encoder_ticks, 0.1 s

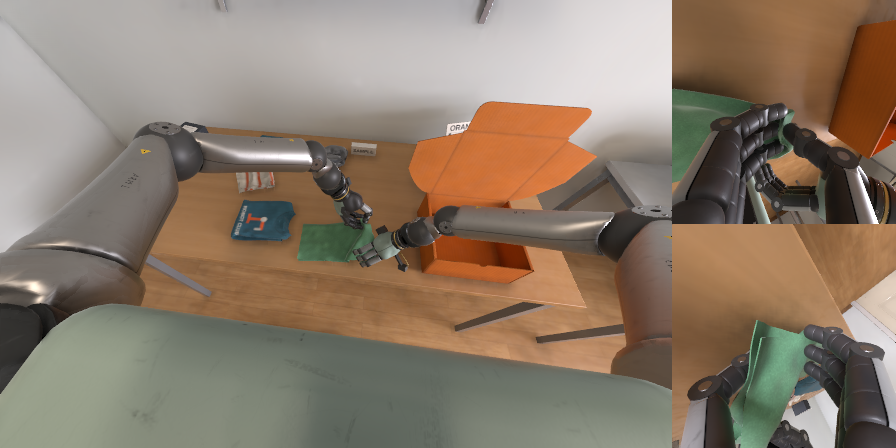R joints 73 39 -114 99 -26 0 3, 469 -47 866, 5 57 -82, -77 54 34, 42, tips 0 -30 145, 23 29 147, 0 29 147, -23 29 147. L joints 80 22 -107 82 -42 8 -119, 560 -27 927, 1 -50 -87, 1 -87 50, 1, tips 0 8 143, 23 -6 145, 0 -11 146, -23 -6 145. Torso joints 860. Base. Head 7 57. Camera 125 8 1572, 53 7 -84, 13 -99 0
2877,2495,745,3178,1752,2045,2079,42,0,-30,145,23,29,147,0,29,147,-23,29,147,2960,2300,826,2981,1573,2144,693,1,0,8,143,23,-6,145,0,-11,146,-23,-6,145,860,0,0,2048,2132,2699

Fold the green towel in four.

2878,2494,747,3176,1751,2045,2082,37,0,-27,145,23,26,147,0,26,147,-23,26,147,2960,2300,826,2981,1573,2144,693,0,0,3,141,23,-6,145,0,-6,145,-23,-5,144,860,0,0,2048,2133,2699
